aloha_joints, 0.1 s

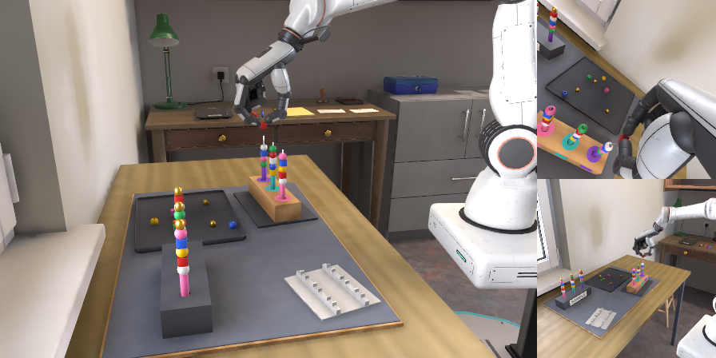R joints 17 2 101 9 56 -58, 617 -80 190, -3 -1 -100, 97 26 -3, 0, tips 25 51 154, 26 80 157, 9 64 89, -15 61 79, -31 60 72. Torso joints 329. Base. Camera 623 981 427, -2 -94 -33, -100 2 0
[0.293, 0.035, 1.769, 0.158, 0.981, -1.017, 0.00, 0.025, 0.051, 0.154, 0.026, 0.080, 0.157, 0.009, 0.064, 0.089, -0.015, 0.061, 0.079, -0.031, 0.060, 0.072, 0.329, 0.000, 0.000, 0.000]

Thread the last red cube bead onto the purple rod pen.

[0.297, 0.040, 1.763, 0.152, 0.994, -1.029, 0.00, 0.026, 0.057, 0.152, 0.027, 0.074, 0.154, 0.009, 0.064, 0.089, -0.015, 0.061, 0.079, -0.030, 0.059, 0.072, 0.329, 0.000, 0.000, 0.000]
